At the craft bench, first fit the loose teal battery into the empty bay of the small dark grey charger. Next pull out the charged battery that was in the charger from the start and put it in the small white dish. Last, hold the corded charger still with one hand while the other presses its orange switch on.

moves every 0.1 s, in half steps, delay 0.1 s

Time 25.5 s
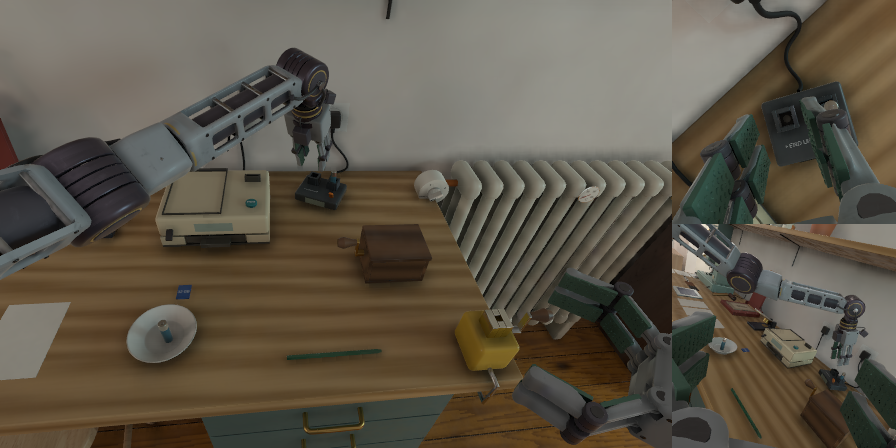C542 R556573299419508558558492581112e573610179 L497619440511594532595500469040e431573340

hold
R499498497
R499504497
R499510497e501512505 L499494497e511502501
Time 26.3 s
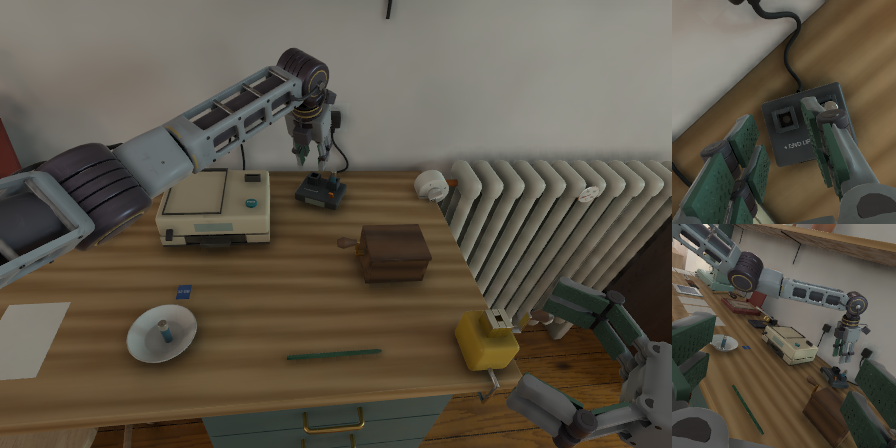C542 R556577299419508558558492581112e573614179 L497618440511594533595500469040e431575340

R499534497e501538505 L498494496e509520505
R499536497e501540505 Le510520506
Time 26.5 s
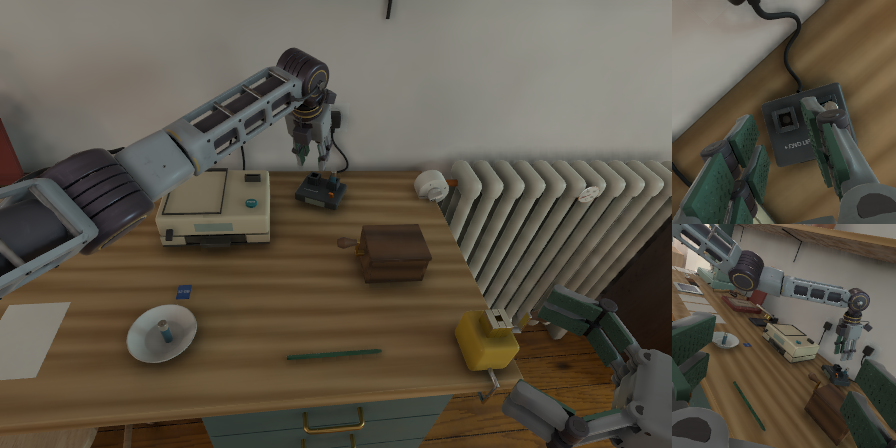C542 R556581299419508558558492581112e573617179 L497618440511594533595500469040e431578341

R499536497e501540505 L499494497e511518504
R498538499e501540505 Le513520505
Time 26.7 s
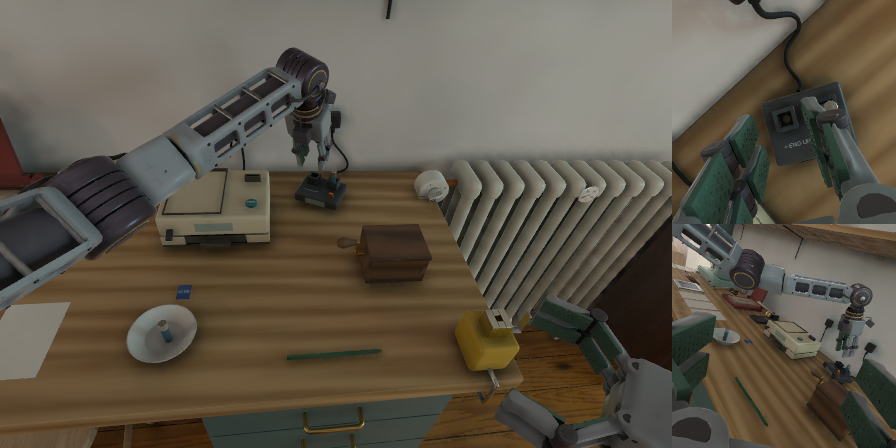C542 R556585299419508558558492581112e573622179 L497618440511594533595500469040e431581341

R498538499e501540505 Le513520505
R499536497e501540505 Le513518505
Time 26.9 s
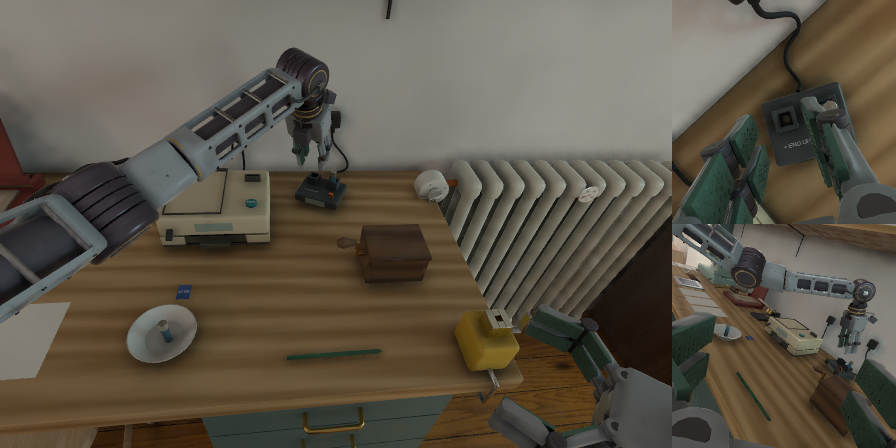C542 R556590299419508558558492581112e573626179 L497618440511594533595500469040e431583342

R499534497e501538505 Le511516504
R499530497e501532505 Le512514502
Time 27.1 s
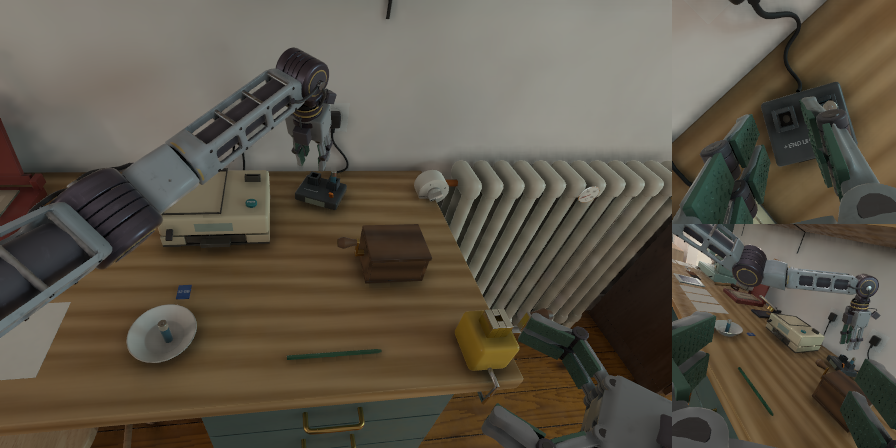C542 R556594299419508558558492581112e573631179 L497618440511594532595500469040e431586342

R501524498e501528505 L498498496e512512502
R501520498e501522505 Le512508502
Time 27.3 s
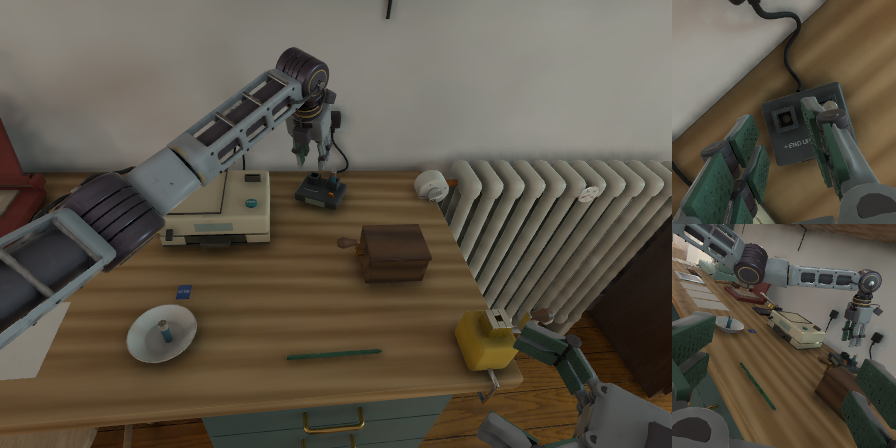C542 R556598299419508558558492581112e573634179 L497618440511594532595500469040e431588343

R499514497e501516505 L499498497
R499508497e500510504
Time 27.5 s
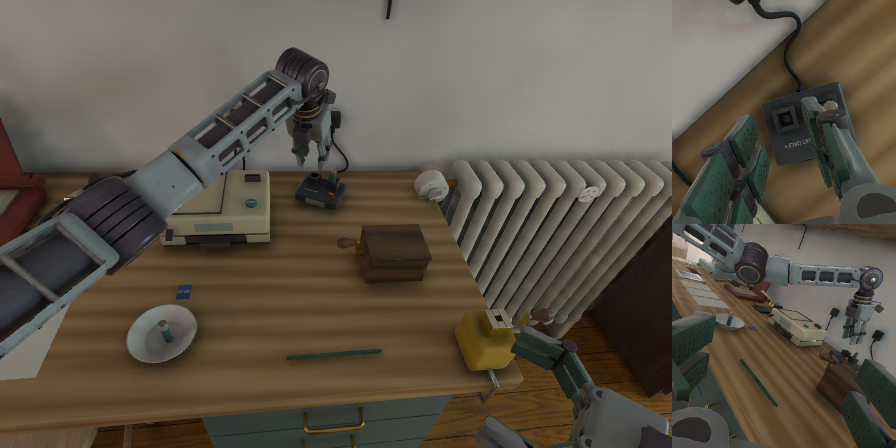C542 R556600299419508558558492581112e573637179 L497618440511594532595500469040e432590343

R499502497
hold
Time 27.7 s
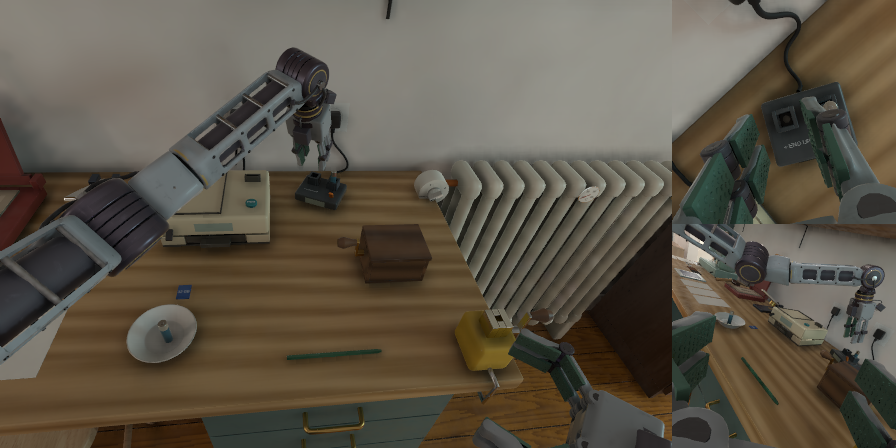C542 R556601299419508558558492581112e573638179 L497618440511594532595500469040e432590343

hold
hold
R490494513498504499460 L503510511
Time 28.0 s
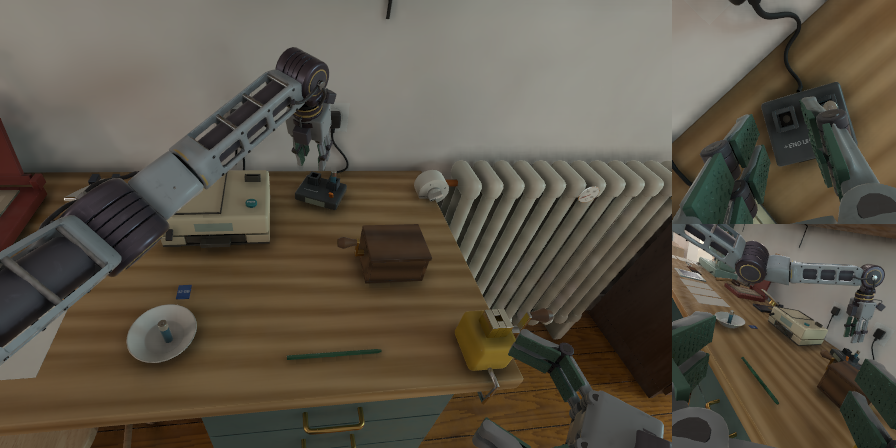C542 R556602299419508558558492581112e573638179 L497618440511594532595500469040e432590343

R479490529495508497460 L508524526
R468492548491514492460 L510540531e542462499
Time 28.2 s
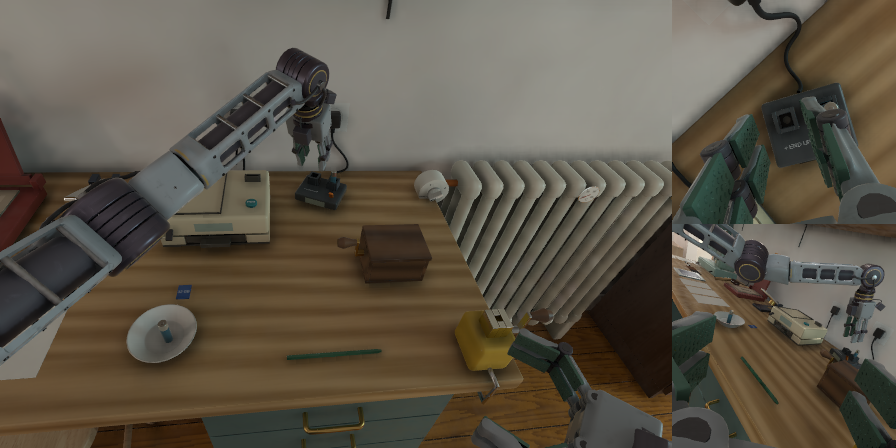C542 R556601300420509559559492581109e573638180 L497619441511594532595500469040e433590343

R463498562485520489460 L508552526
R458504566480522486476 L503546515
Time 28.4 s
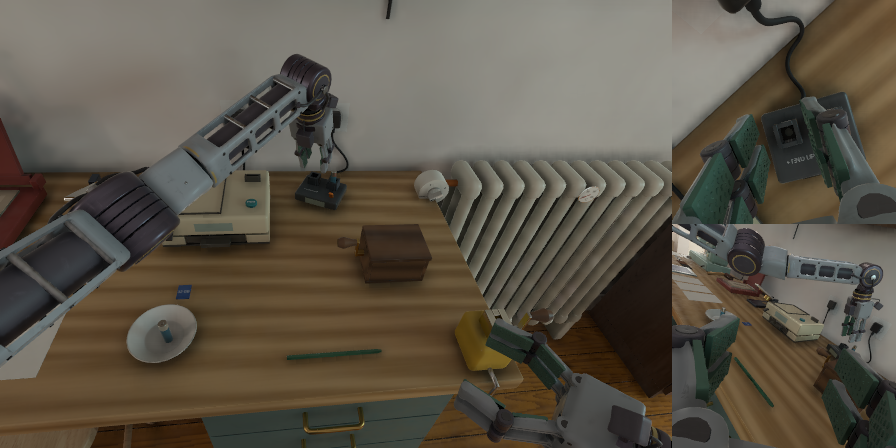C542 R553601306423513562562493578074e574637182 L499624445511594532595500469040e437586343

R457510567478524483500 L501536503503500499476
R459516564476526482500e521476549 L498516496
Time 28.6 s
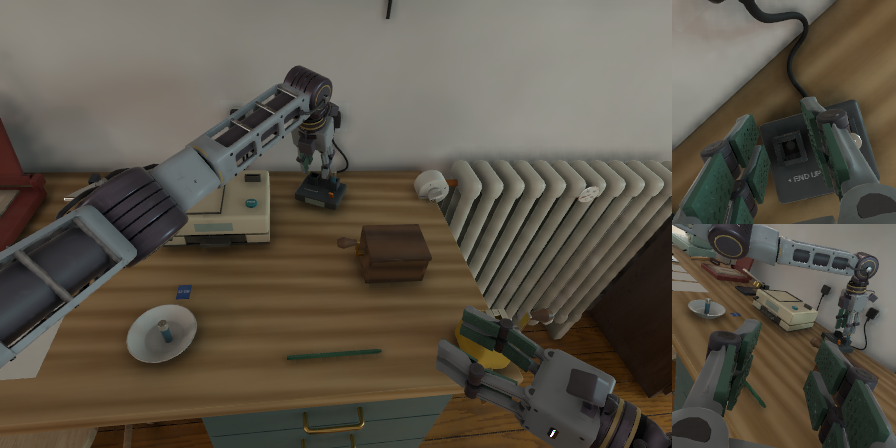C542 R548602313429521567568496574050e576635186 L499630447510594532595500469040e440584343

R462520559475526483500e513478554
R462524554474526485500 L499496495
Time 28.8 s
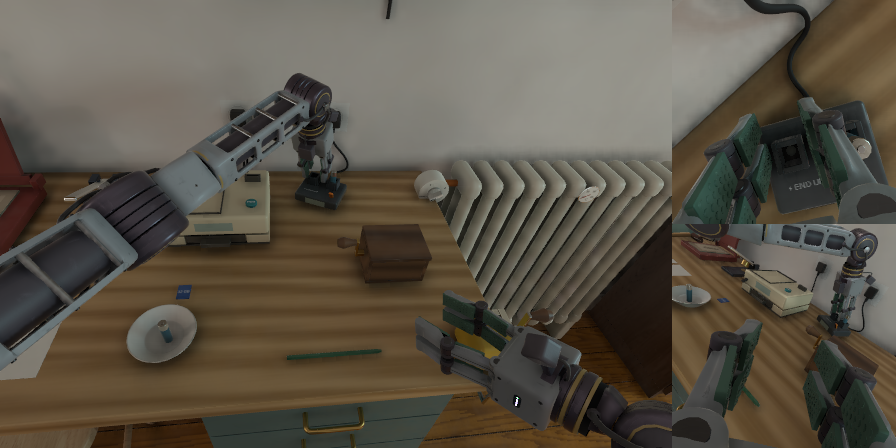C542 R544604320437532571574497567050e579632191 L499632447510594533595500469029e440586342

R460524553474526485500
R455524555476528486500
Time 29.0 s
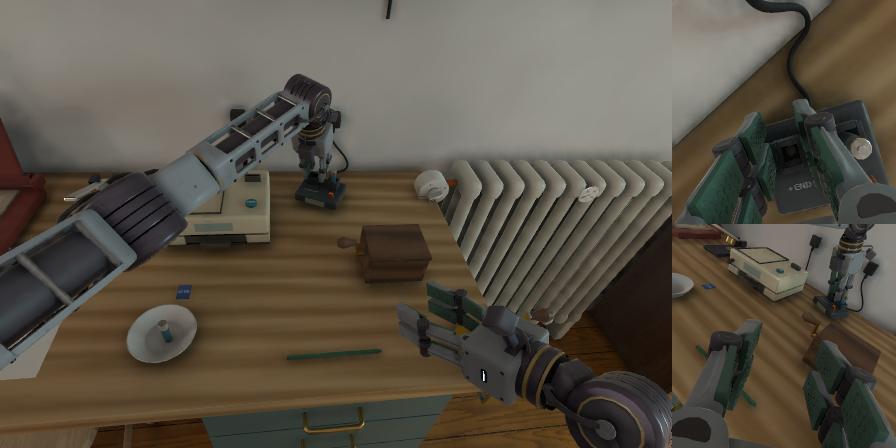C542 R540606327445542573580499561050e580630197 L499632447511594533595500469026e439586342

R449524556476528489500 L500496493
R443520564481530494500 L496496479500504500500
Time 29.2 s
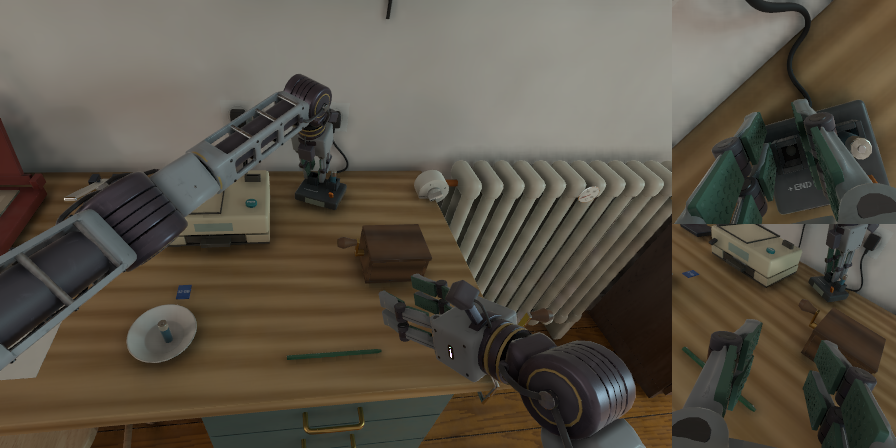C542 R535609333455551573585500553050e579628204 L499632447510594533595500469026e439586342

R437514570486534497500e449496593 L493498464500510500500
R431508576494534499500e437500591 L489498455500514500500
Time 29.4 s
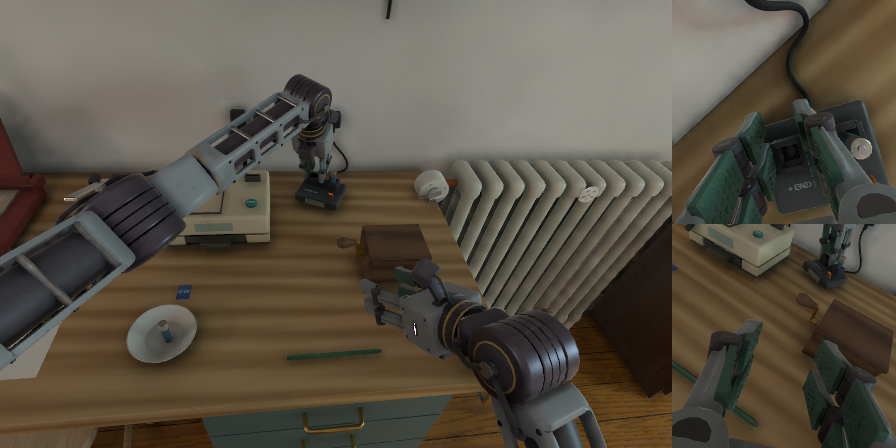C542 R529612340464558573590501543050e576626213 L499632446511594533595501468026e437588342

R430504582500534500500e431498585 L488498449500516500500
R434500587508534502500e426498577 L490498446500516500500
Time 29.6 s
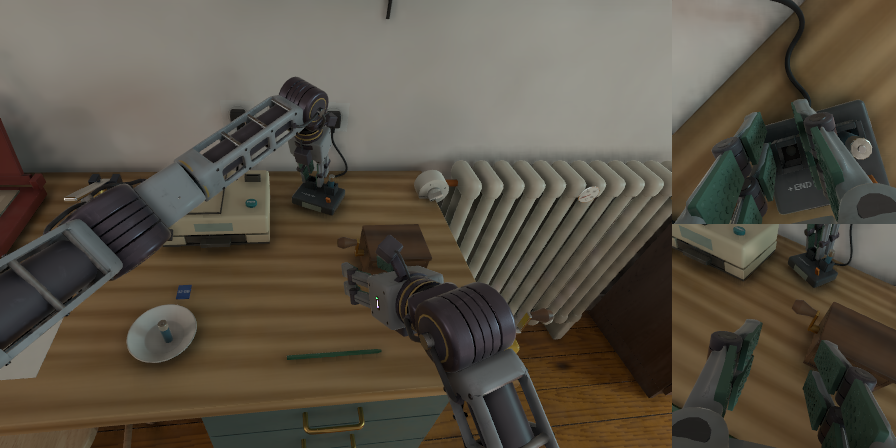C542 R522613348474560575595502532050e570626223 L498632442512594532593500463026e431593343

R437496586514532503500 L491498447498518499500
R452498567513526501500e445492552 L493498457497516501500
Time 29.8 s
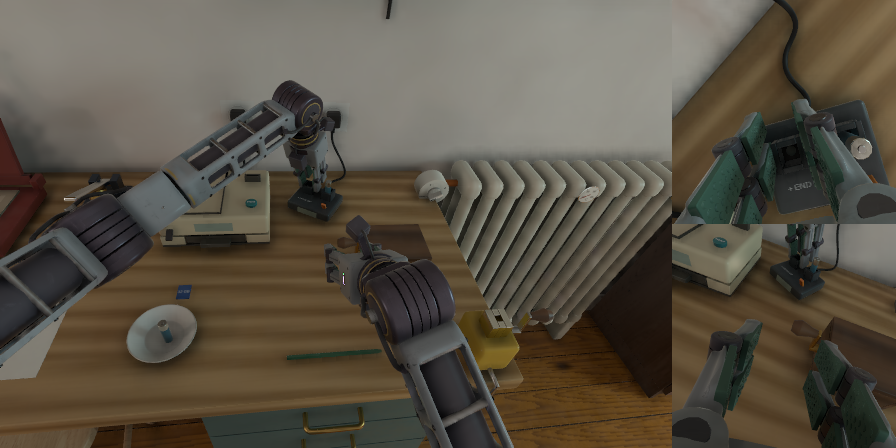C542 R514614358483558579598502520050e562626231 L497632436514594532591500458026e424598342

R468498544512518500500e473484535 L495498469499510502500
R478500534510514499500e496472528 L498498476500508500500
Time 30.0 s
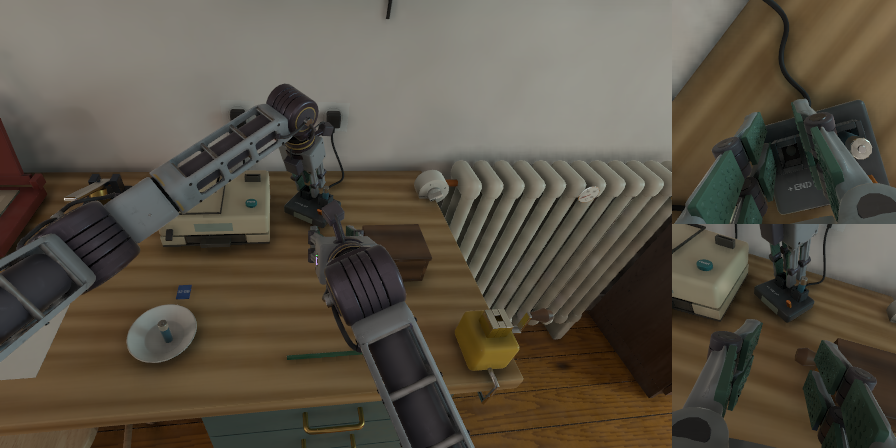C542 R509614366490555583599502510050e555625237 L496632432516594531588500453026e420600341

R477498533509512500500e516450532 L498498476500508500500
R475500532509512500500e531426538 L495498476500506500500
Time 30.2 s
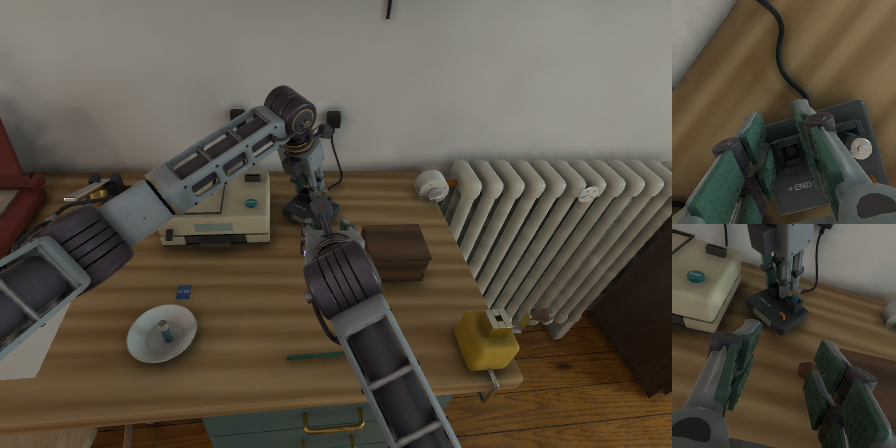C542 R506614370495552586600501505050e555622240 L495632430517594530587500450026e417601341

R479504529507514500500e533408542 L495498476499506502500
R481508529505514499500e523398545 L496500479497506501500
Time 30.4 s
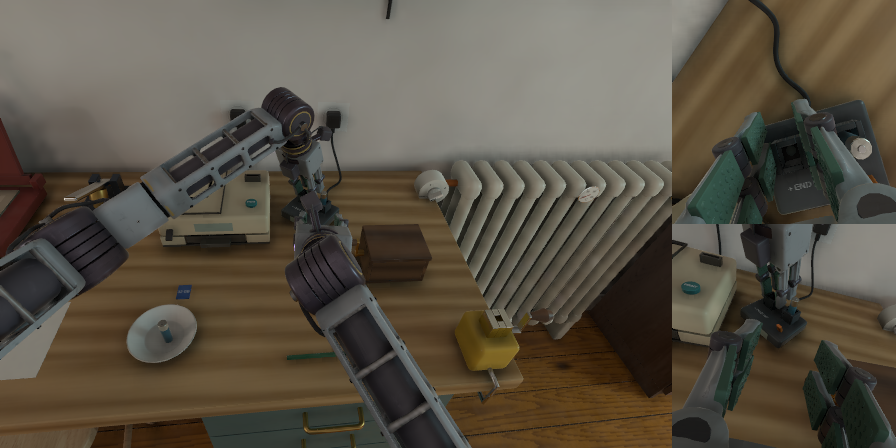C542 R503614374499549587600502501050e558615244 L495632428518594530586500449026e415602341

R481510529505512499500e506402545 L496498479497506501500
R482512527505512499500e490416542 L496498479500506500500
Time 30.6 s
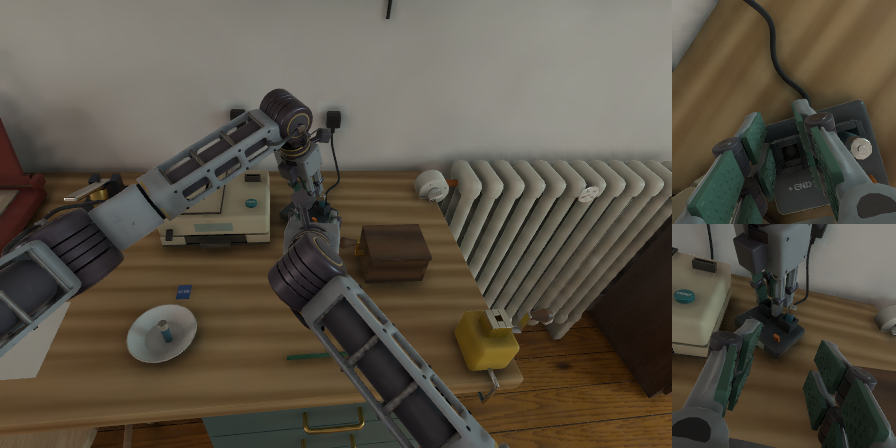C542 R501615377504547588600501495050e560604249 L495632426518594529585500447026e414603340

R482514524503512499500e474438538
R482514520501512498500e465456533
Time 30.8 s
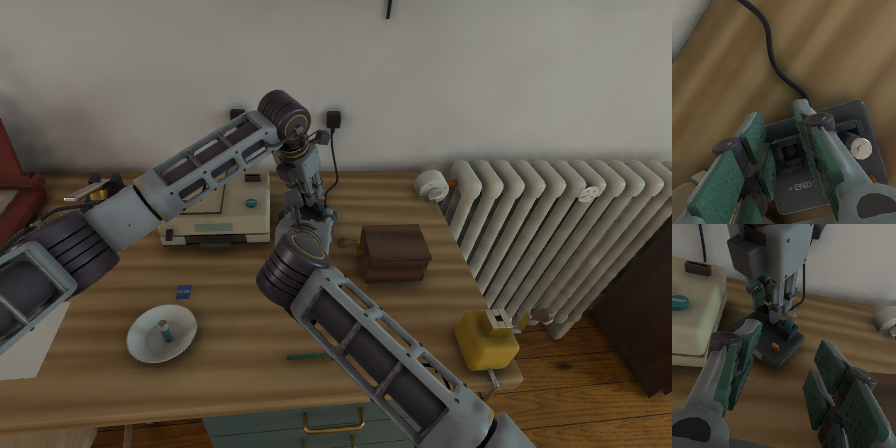C542 R499617381508544589600501490050e560595253 L494632424519594529584500445026e412603340

R490510510e471480523 L500500496
R497502501500502500500e489494507
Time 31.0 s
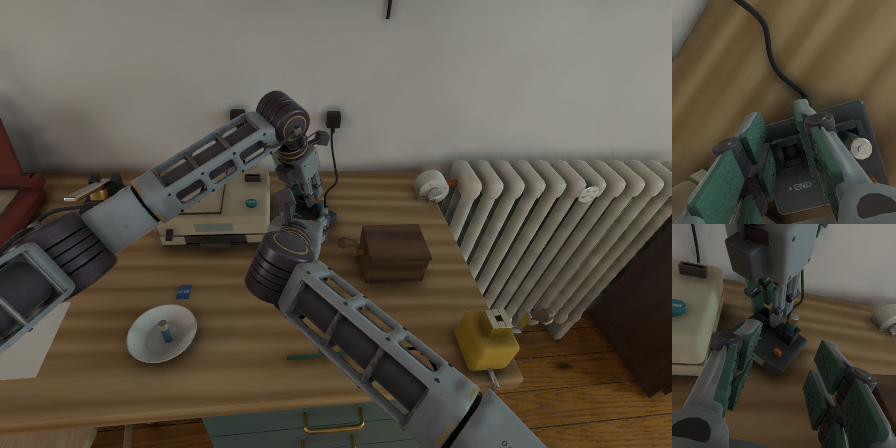C542 R497619384513544589599500486050e556590257 L494632424519594530583500445026e412604340

hold
hold
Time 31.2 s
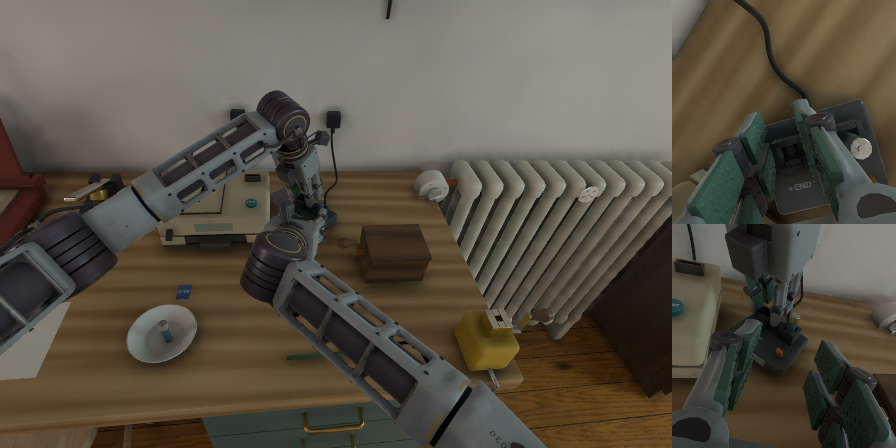C542 R496620384514544589599500485050e555589258 L494632424519594529583500445026e412603340

hold
hold
R499496497
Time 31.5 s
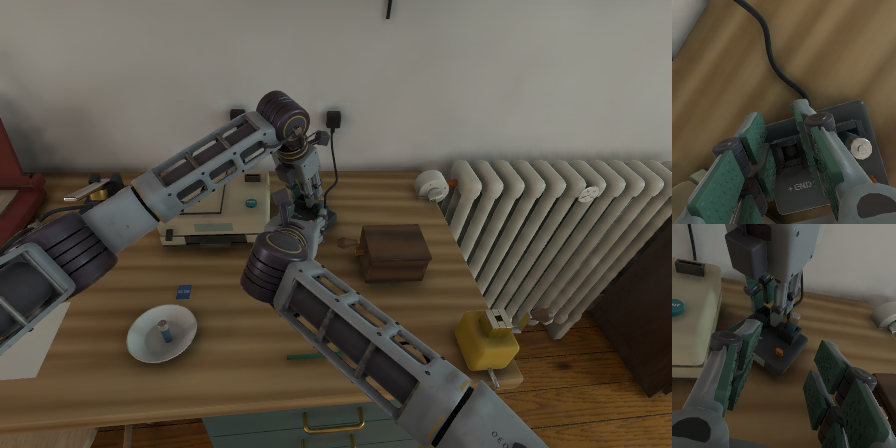C542 R496620384513544589599500485050e555589258 L494632424519594529583500445026e412604340

R499494495
hold
R500494496
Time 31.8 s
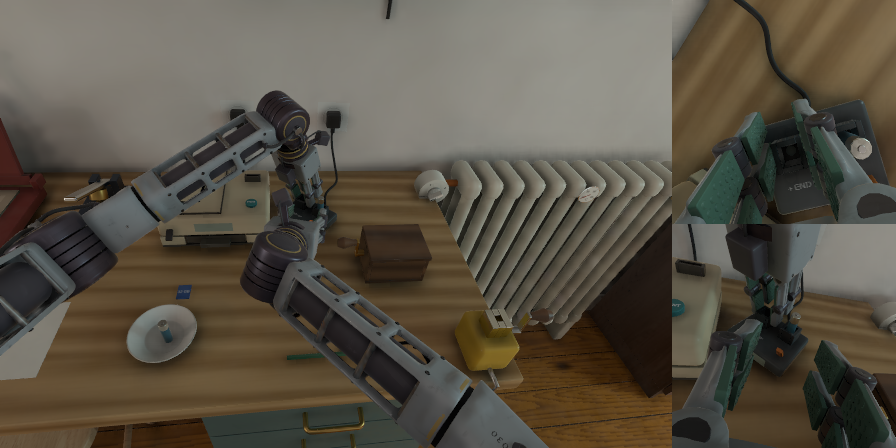C542 R496619384513544589599500485050e555589258 L494632424519594529583500445026e412604340

hold
hold
R502506508500500500460e492486507
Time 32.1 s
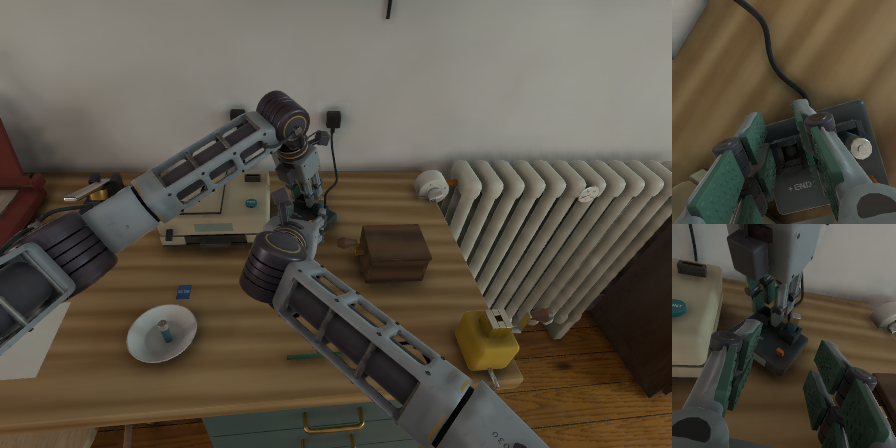C542 R496619384513544589599500485050e555589258 L494632424519594529583500445026e412604340

R505516519500500500460e483476513
R506526529500500500460e473470519
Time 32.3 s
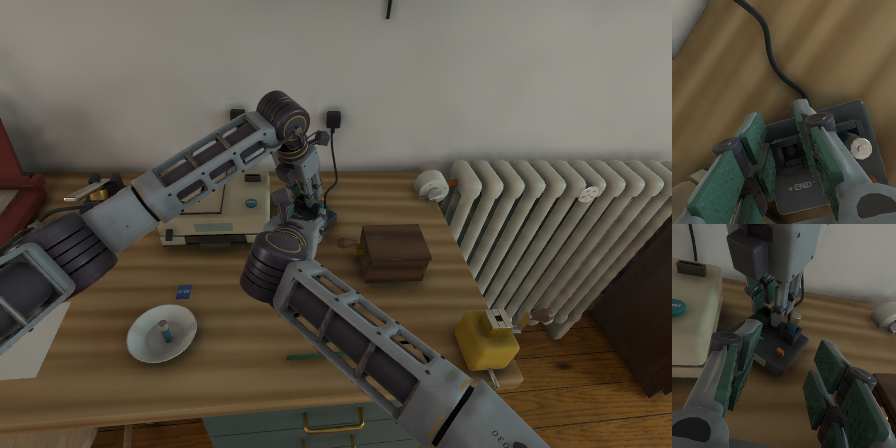C542 R496620384513544589599500485045e555588258 L494632424519594529583500445026e412604340

R505532535500500500470e463482520
R507534536e462502515
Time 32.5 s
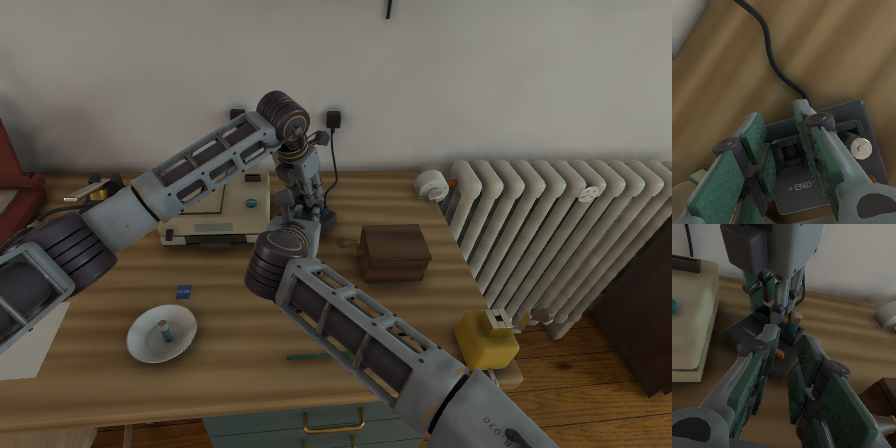C542 R497623388514544589599500485010e553585260 L494632424519594529583500445026e412603340

R507532532
R507526525
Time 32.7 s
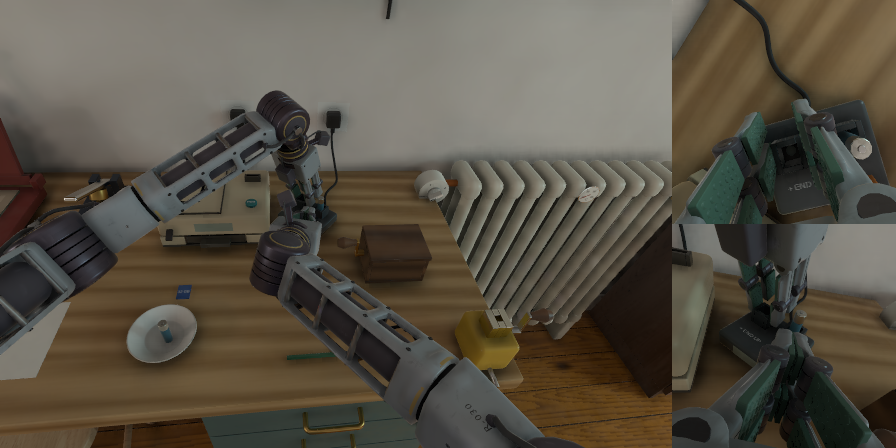C542 R497627392514544589599500485000e549584261 L494632424519594529583500445026e412603340

R503518515
R501508505
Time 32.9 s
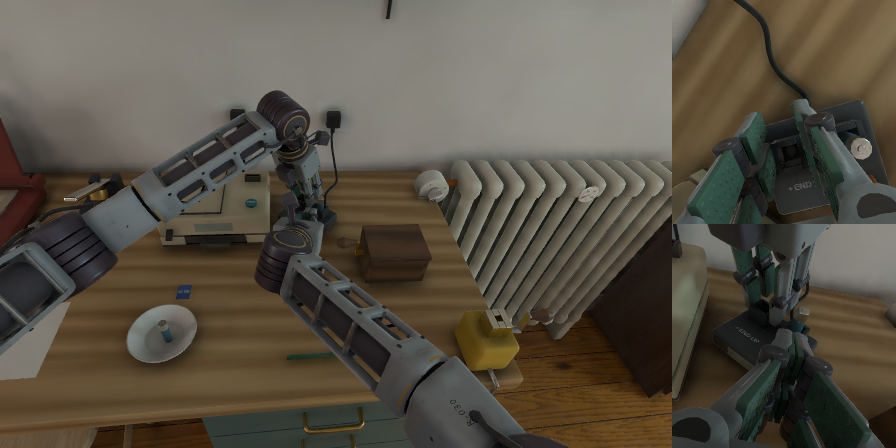C542 R498630396514544589599500485000e545586262 L494632424519594529583500445026e412603340

hold
hold
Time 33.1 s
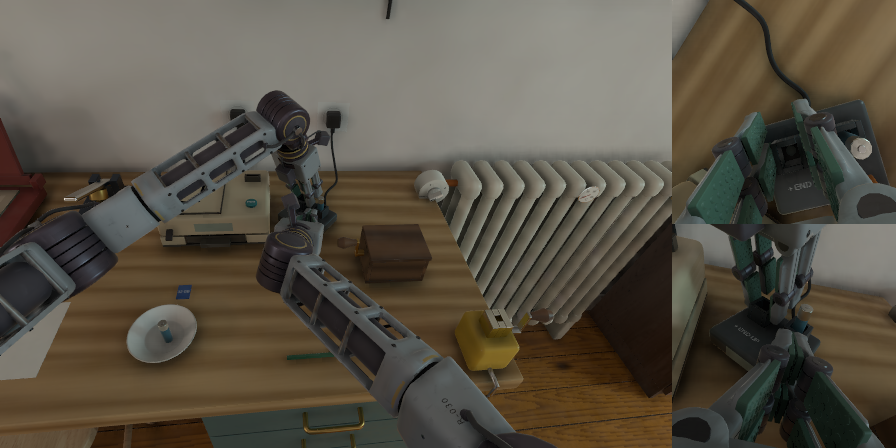C542 R498632397514544589599500485000e544587262 L494632424519594529583500445026e412603340

hold
R504496500
R506494506
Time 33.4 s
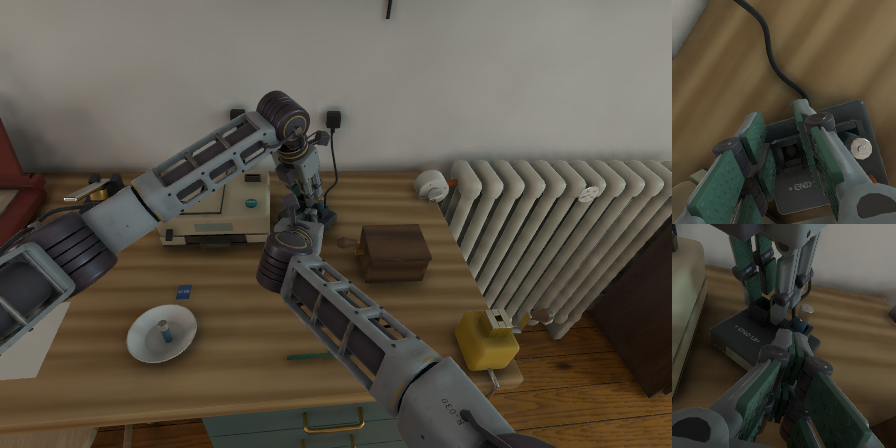C542 R498632397514544589599500485000e544587262 L494632424519594529583500445026e412603340

R506494506
R506494506
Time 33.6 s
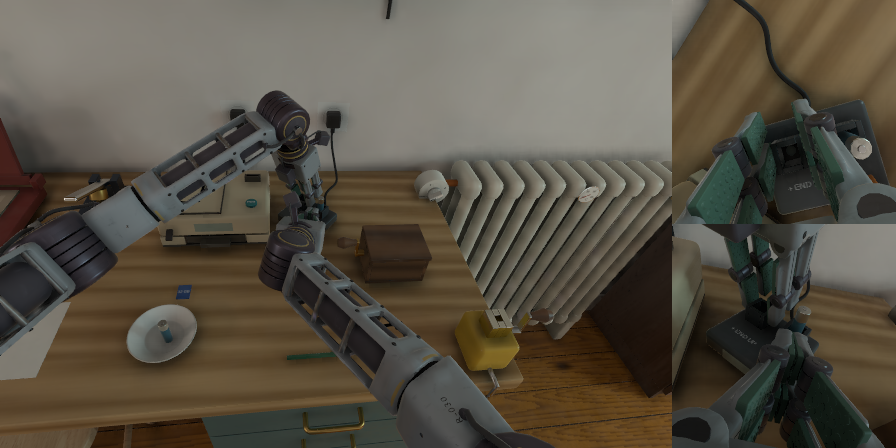C542 R499632398514544589599500485000e544587263 L494632424519594529583500445026e412603340

R508494507
R508494507
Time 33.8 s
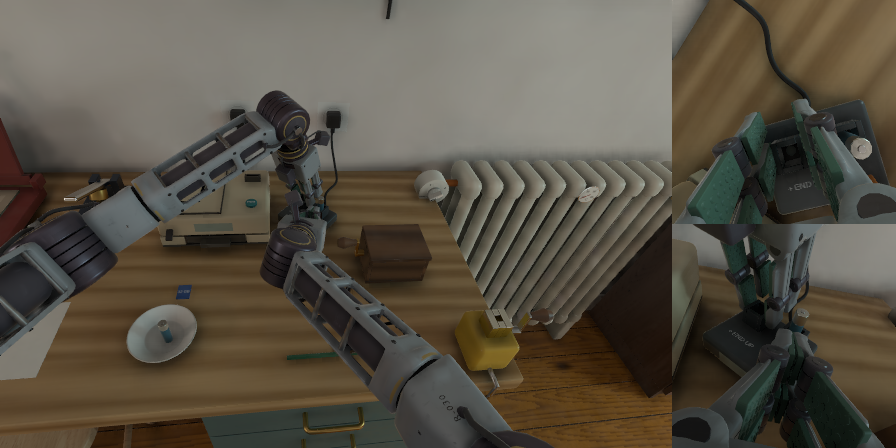C542 R500632399514544589599500485000e543586263 L494632424519594529583500445026e412603340

R508496507
R508498507
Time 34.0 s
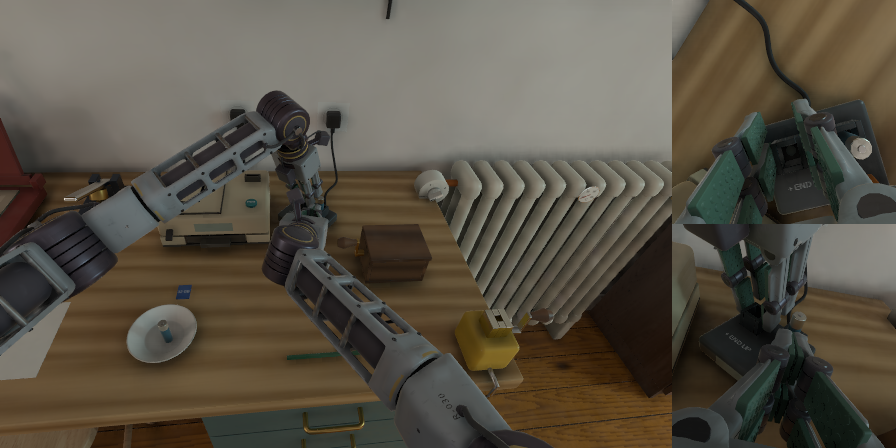C542 R501631400514544589599500485000e542586263 L494632424519594529583500445026e412603340

R505496507
R505494507
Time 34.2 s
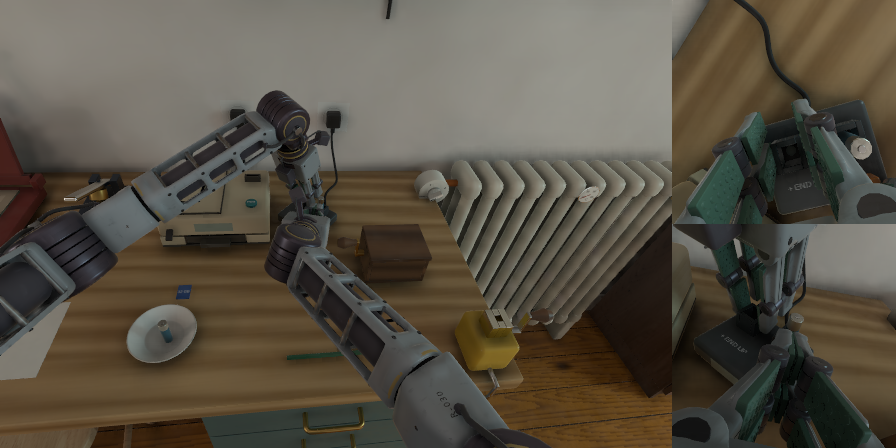C542 R501632401514544589599500485000e542586263 L494632424519594529583500445026e412603340

R506494506
hold
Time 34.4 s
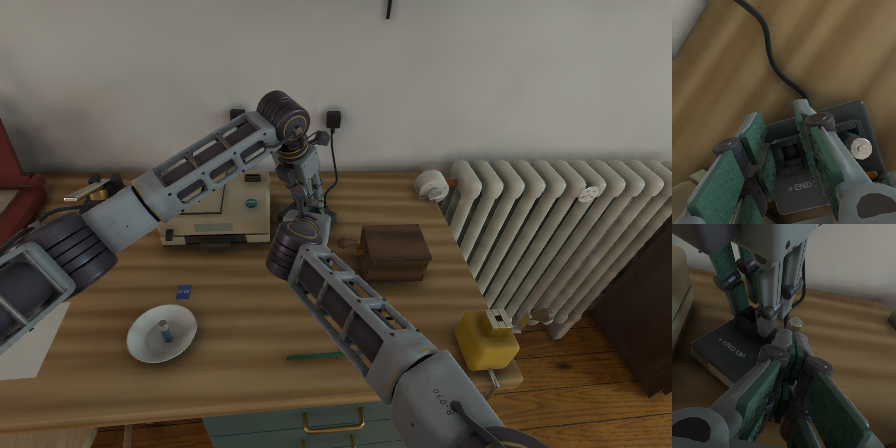C542 R501631402513544589599500485000e541586264 L494632424519594529584500445026e412603340

hold
R502486480
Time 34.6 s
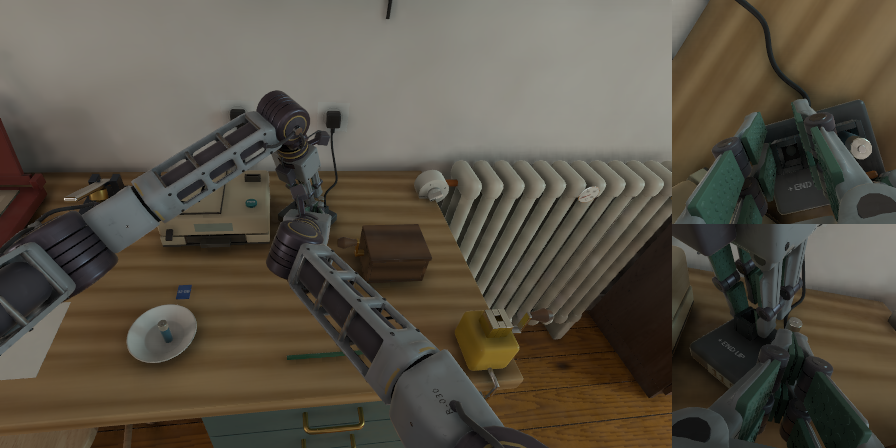C542 R502631402513544589599500485000e540586264 L494632424519594529584500445026e412603340

R499476462
R493464443
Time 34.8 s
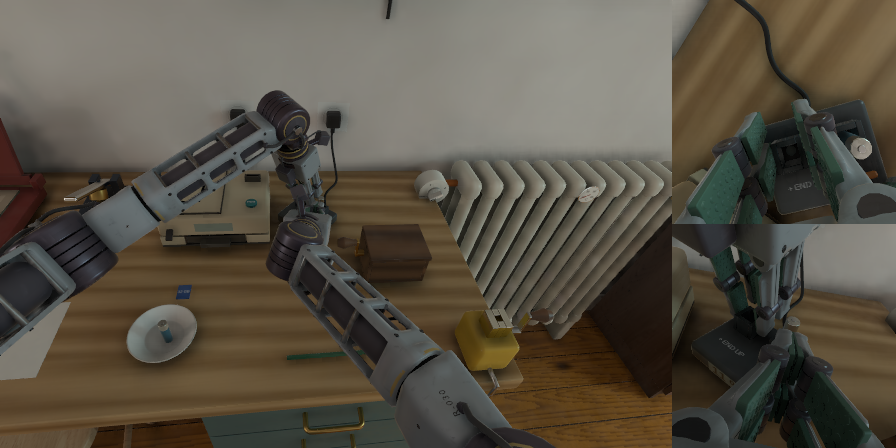C542 R502630400514544589599500485000e542586263 L494632424519594529584500445026e412603340

R490456430497498501500 L501498498
R489448418493494500500e563468478 L503498511499496502500
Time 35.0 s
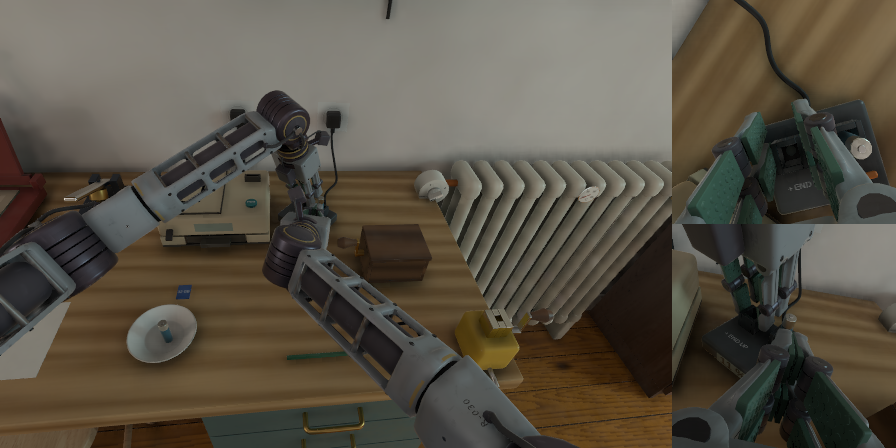C542 R501626394513544589599500485000e548585261 L494632424519594529584500445026e412603340

R492444413488492500540e567458471 L506498529500492500500
R499446414486490501540e564458469 L508498542500486500500
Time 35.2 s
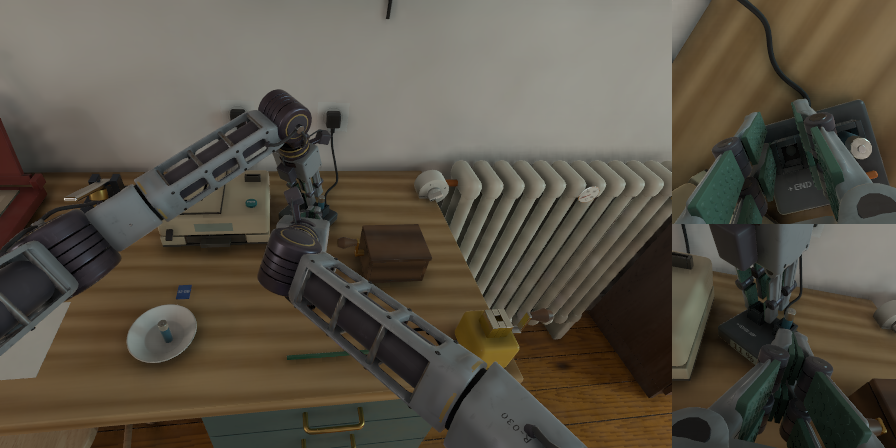C542 R500620385511547588599500488000e556581259 L495632426518594529585500447026e413603340

R504454420485490503540e557464468 L511498545500484500500
R505460434487492502540 L511498550500482500500
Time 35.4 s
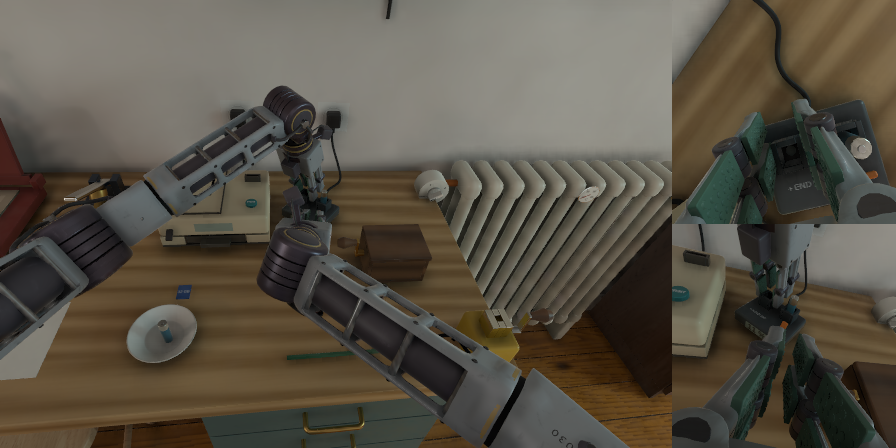C542 R500615376507551586600500491020e563577255 L496632430516594529587500451026e417601341

R505470447490494501540 L511498550503482499500
R501484470496496500540 L509496549503482499500
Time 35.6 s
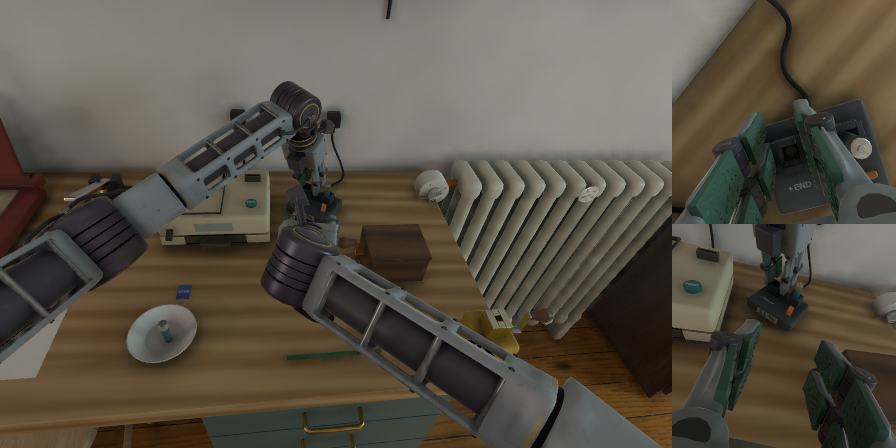C542 R501611369505555584600500494056e569573252 L497632436514594530590500457026e424598342

R501492489498500499540 L508496546503484499500
R499496497498500499529 L507496541503486499500
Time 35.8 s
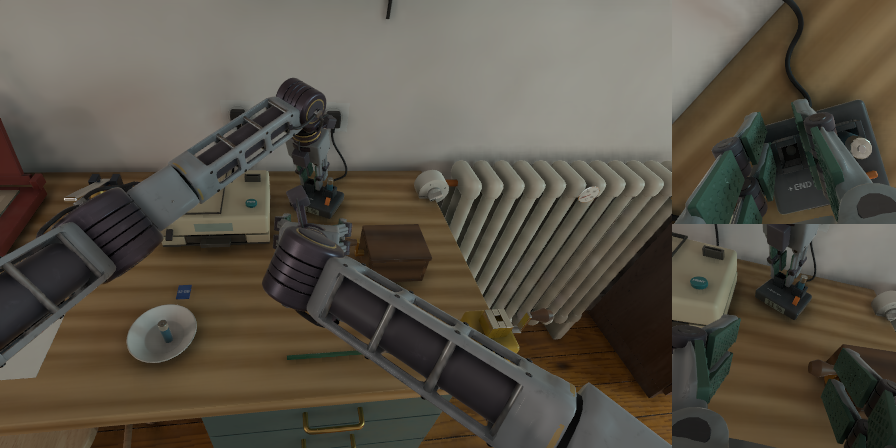C542 R501610367504555583600500495093e571572250 L498632441512594531593500463026e430594342

R499496497 L507496532503490499500
L504496516
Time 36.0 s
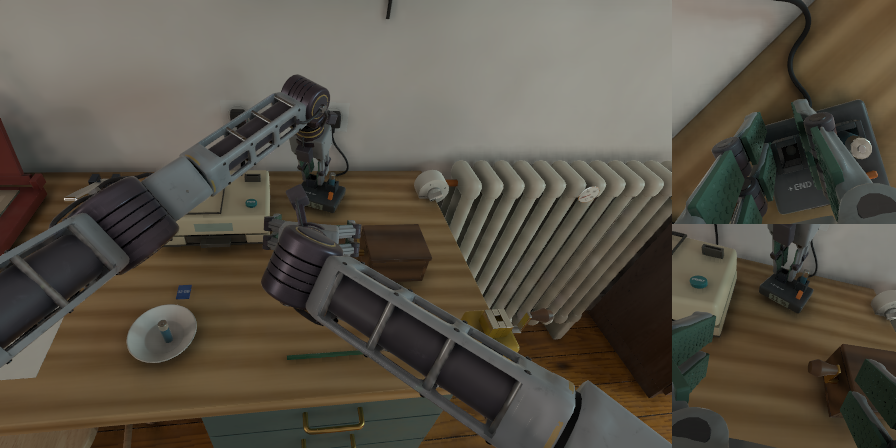C542 R501610367504556583600500495112e571572251 L498632446511594531595500468026e436589343

L501496503503498499513
hold
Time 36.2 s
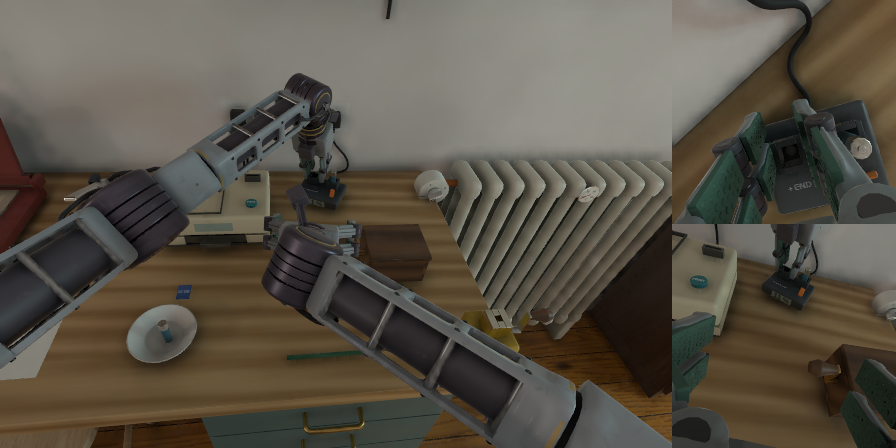C542 R501610367504556583600500495112e571572251 L499632447510594532595500469026e440585342

hold
hold
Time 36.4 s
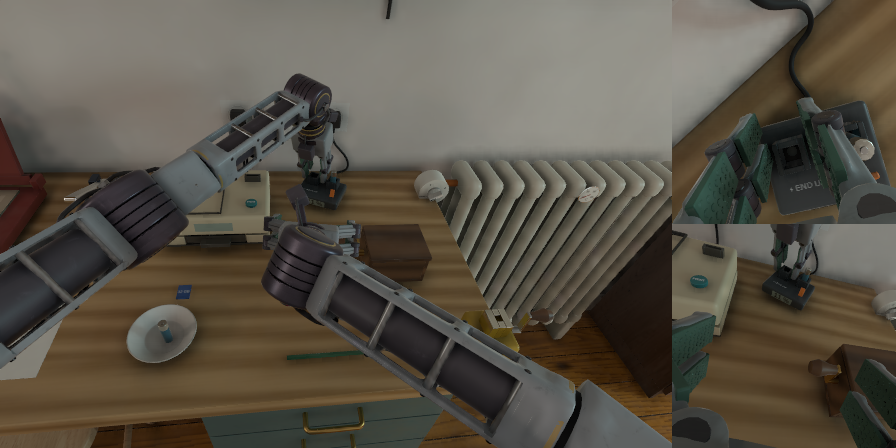C542 R501610367504556583600500495112e571572251 L499633448510594532595500469040e440585342

L500492493
L500478493
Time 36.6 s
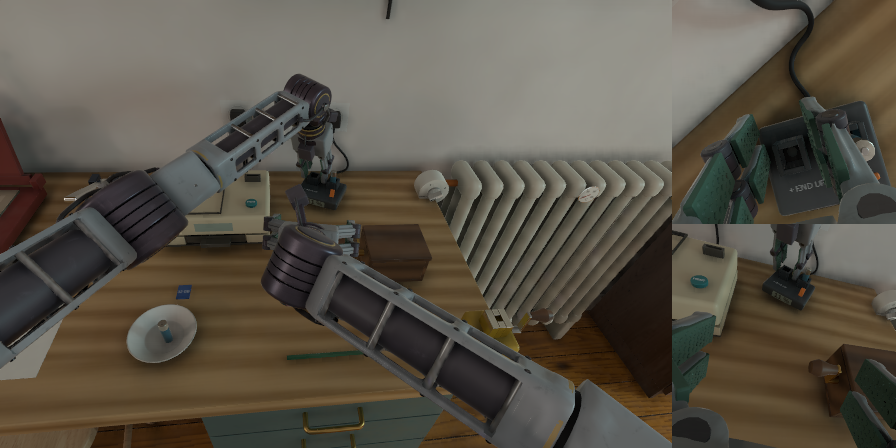C542 R501610367504556583600500495112e571572251 L499633448510594532595500469039e440586342

L500460493
L498440492
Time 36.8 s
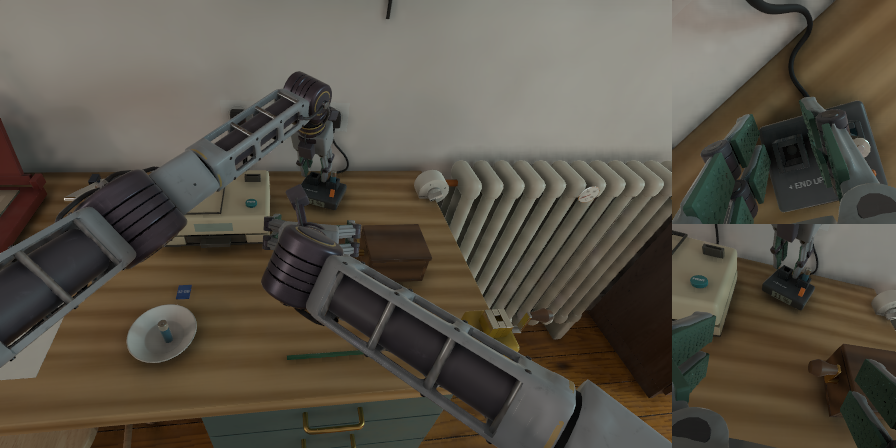C542 R501610367504556583600500495112e571572251 L499630447510594533595500469039e439585343

L495430488500500500540
L491428476500500500540
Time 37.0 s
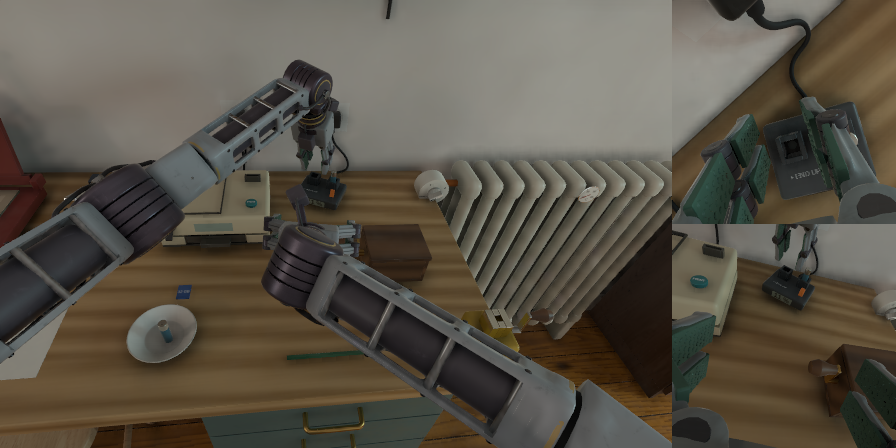C542 R501610367504556583600500495112e571572251 L499624447510594533595500469039e439584343

L485434462500500500540e469512505
L480442454500500500540e465520505
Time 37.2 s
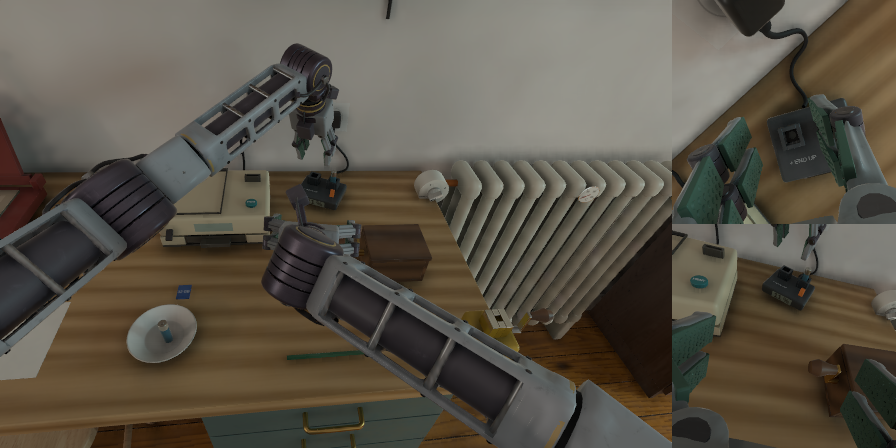C542 R501610367504556583600500495112e571572251 L498616444511594533595500469063e436583344

L477442448500500500539e463520504
L476446445
